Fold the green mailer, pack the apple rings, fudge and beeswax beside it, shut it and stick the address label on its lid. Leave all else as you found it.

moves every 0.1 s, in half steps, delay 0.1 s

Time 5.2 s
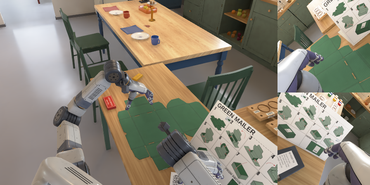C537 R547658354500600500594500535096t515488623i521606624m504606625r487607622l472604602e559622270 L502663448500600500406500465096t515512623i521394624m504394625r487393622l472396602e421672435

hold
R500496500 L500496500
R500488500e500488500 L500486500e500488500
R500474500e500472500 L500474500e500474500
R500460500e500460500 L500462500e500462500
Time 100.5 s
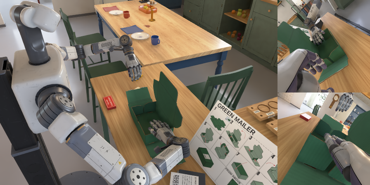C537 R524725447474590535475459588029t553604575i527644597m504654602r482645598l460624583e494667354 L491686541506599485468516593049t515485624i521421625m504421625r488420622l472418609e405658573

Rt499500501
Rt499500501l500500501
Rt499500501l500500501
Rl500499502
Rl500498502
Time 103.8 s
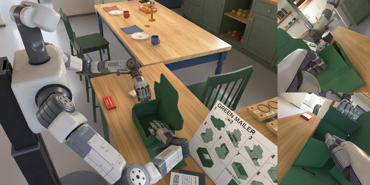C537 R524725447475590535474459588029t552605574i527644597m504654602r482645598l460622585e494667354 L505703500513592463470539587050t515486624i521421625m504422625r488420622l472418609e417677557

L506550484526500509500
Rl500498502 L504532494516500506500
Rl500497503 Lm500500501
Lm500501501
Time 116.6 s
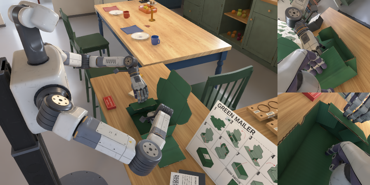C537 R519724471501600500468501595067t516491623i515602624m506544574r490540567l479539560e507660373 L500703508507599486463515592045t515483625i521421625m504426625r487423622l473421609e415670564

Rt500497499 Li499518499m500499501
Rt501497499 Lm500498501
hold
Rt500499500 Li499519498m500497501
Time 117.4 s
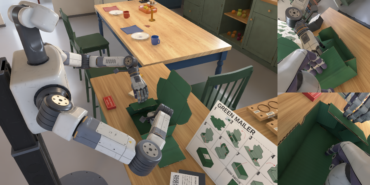C537 R519724470501600500468500595071t515487623i516602625m506544574r490540567l479539560e507660373 L500703508507599486463516592045t515483625i521421626m504425625r487423622l473421609e415670564

hold
Li499521497
hold
Li499521497
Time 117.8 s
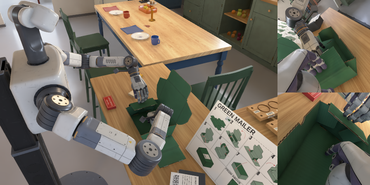C537 R519724470501600500468501595070t515488623i516602625m506544574r490540567l479539560e507660373 L500703508507599486463516592046t515483625i521422625m504422625r487423622l473421609e416670564

Li499521497
hold
hold
hold
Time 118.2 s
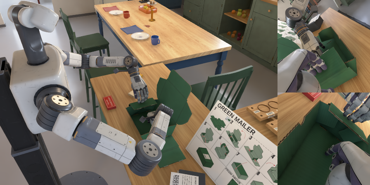C537 R519724470501600500468501595070t515488623i516602625m506544574r490540567l479539560e507660373 L500703508507599486463515592045t515483625i521424625m504423625r487423622l473421609e416670564

hold
Lm499499501
Li500517498
Ri501489502
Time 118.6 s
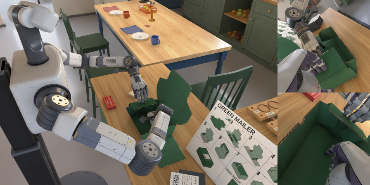C537 R519724470501600500468501595070t515488623i516602625m506544574r490540567l479539560e507660373 L500703508507599486463515592044t515483625i520426625m504423625r487423622l473421609e416669564

hold
Li500515498
hold
Li499514498m500499501
hold
Li499513499
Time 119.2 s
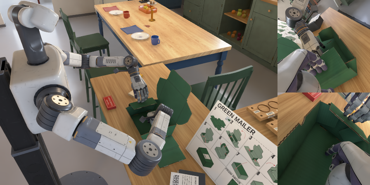C537 R519724470501600500468501595070t515488623i515602624m506544574r490540567l479539560e507660373 L500703508507599486463515592043t515483625i521426625m503423625r487423622l473421609e416669564

Ri502490503 Li499512499
Lm501498501
Li499511499
L498552510
L501542506509502507500i500511499
L503532503504502505500i500510499
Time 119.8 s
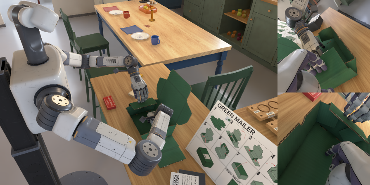C537 R519724470501600500468501595070t515488623i515602625m506544574r490540567l479539560e507660373 L500703508507599486463515592044t515483625i521426625m504423625r487423622l473421609e416669564

L504526500496500500500
Ri501490502 L504522500488500497500i500508500
L503522501480500494500
R501514497i500490502 L503522501476500491500i499505500
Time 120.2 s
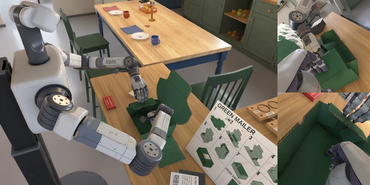C537 R520724471501600500468500595070t515488623i516601625m506544574r490540567l479539560e507660373 L501703507510596475464527590042t515483625i521430626m504423626r487423622l473421609e413672563

R501490497 L503520501484500494500i499502499
R499458498493498499500 L503518501i499500499m500501499
R496420502 Li500499499
R493398505497500499500i499509498 Li500499500
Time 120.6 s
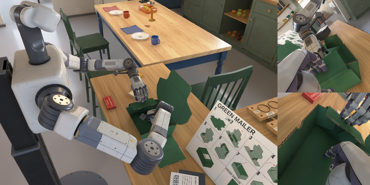C537 R519716470501600498467503594065t516488623i516591627m506544574r490540567l479539560e508656372 L501704507513594467466535587043t515483625i521428625m504423625r487423622l473421609e411674562

R492398501500512500500i499513497e515450485 Li500499500
R492410497500526500500i499512497 Li499499500m499501500
R491440489501542502500 Li499499500
R488470483503556501500
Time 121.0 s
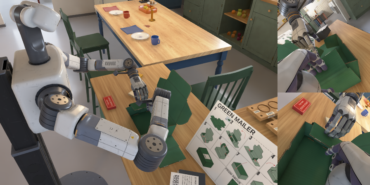C537 R517698470501600497483503599072t515488623i515605624m506544574r490540567l479539560e510647367 L501704507513594467466535587044t515483625i521426625m504422625r487423622l473421609e411674562

R489490481503564501500 Li500499501
R489494481503568501500 Li500498501
R492496482503568501500
R494500481503568501500 Li500499500m500502500
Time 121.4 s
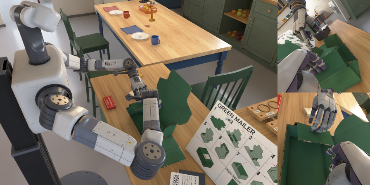C537 R515695466500600499529501596072t515488623i515605624m506544574r490540567l479539560e507648360 L501704507513594468465535587045t515483625i521424626m504422625r487423622l473421609e411674562

R499504478502566499500 Li500499500
R502508475500566500500
R506510473500566500500
R509512474500568500500 Lm501503500
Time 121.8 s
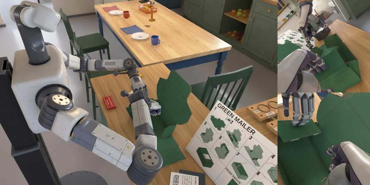C537 R515696461500600500569500572072t515488623i515605624m506544574r490540567l479539560e505653359 L501704507513594468465535587045t515483625i521424625m504422625r487423622l473421609e411674562

R509514474500568500500e499524522
R509516474498566501500e501524528 Li500498500
R507514477498560501500e501522528
R506512480498552501500
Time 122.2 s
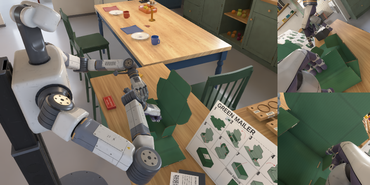C537 R516699455500600500594500533072t515488623i515605624m506544574r490540567l479539560e505658364 L501704507513594468465535587045t515483625i521422626m504423625r487423622l473421609e411674562

R505508487500530500500 Li500501500m500503501
R502506495500512500500 Li500501500
hold
hold
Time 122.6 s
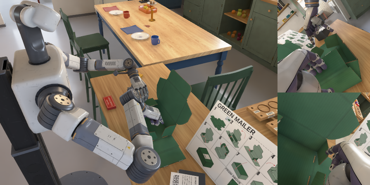C537 R517700453500600500598500519072t515488623i515605624m506544574r490540567l479539560e504660366 L501704507513594468465535587045t515483625i521423626m504424625r487423622l473421609e411674562

hold
R501500502
hold
R503500501 Lm499502500
hold
Lm499501500
hold
Lm500501501
hold
Rt500499500i500501500m500500501
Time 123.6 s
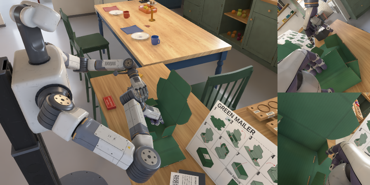C537 R517700454500600500598500520072t515488623i515605624m506544574r490540567l479539560e505660366 L501704507513594468466535587045t515483625i521423626m504423625r487423622l473421609e411674562

Rt500494498i501508497m500503510r500500504
Rt498487493i503516491m498521531r498508525l501499512
Rt499482488i505521486m498561538r495540546l497517538
Rt500483487i505514489m498574524r498577537l492558541
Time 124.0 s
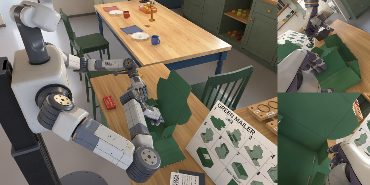C537 R517700454500600500598500520092t514478618i517616620m505554597r487542583l479537567e505660366 L501704507513594468466535587045t515483625i521423626m504423625r487423622l473421609e411674562

Rt499489490i503510490m500565501r501578512l488581513
Rr499552492l491566488
Rl499530483
Rt501499499r499508496l502509491 Lm501501501
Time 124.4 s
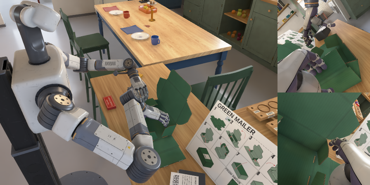C537 R517700454500600500598500520096t513464607i521629608m504629609r488626607l467618591e505660366 L501704507513594468466535587045t515483625i521423626m504423625r487423622l473421609e411674562

R503508501l502505494
R506520499
R505532498t501500500 Lm500502500
R507534495
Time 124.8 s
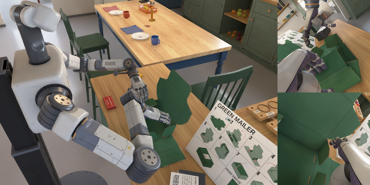C537 R517702453500600500598500520096t515464606i521630607m504630608r488630605l469625583e504661365 L501704507513594468465535587045t515483625i521423626m505423626r487423622l473421609e411674562

R505530496
R504526498
R501520502
R498514501
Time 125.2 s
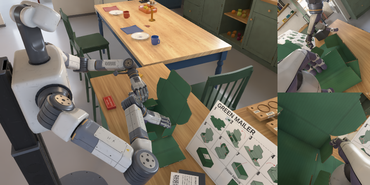C537 R518708453500600500598500520096t515464607i521630607m503630607r488630605l469625583e502663364 L501704507513594468465535587045t515483625i521423626m504423625r487423622l473421609e411674562

R496514500m501500501
R492516497500500500500
R487518495500498500500m501498503
R484520494500498500500
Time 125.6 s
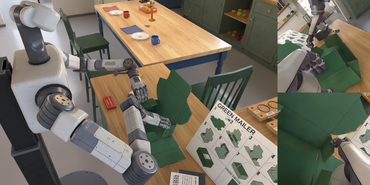C537 R517709452503600501598496519096t515464607i521630607m504634605r488630605l469625583e501664364 L501704507513594468465535587045t515483625i521423626m504423625r487423622l473421609e411674562

R482522493500500500500m501493505
R482524493498500501500m501492506e497506497
R484522494498500501500m501490506
R489520496m501489507
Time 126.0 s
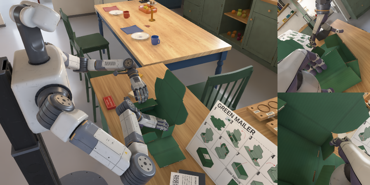C537 R514711451508600502598492519096t515464606i521630607m504635605r488630605l469625583e500665363 L501704507513594468465535587045t515483625i521423626m504423625r487423622l473421609e411675562

R492518497m501490506
R495516498m501491506
hold
Rm501496504
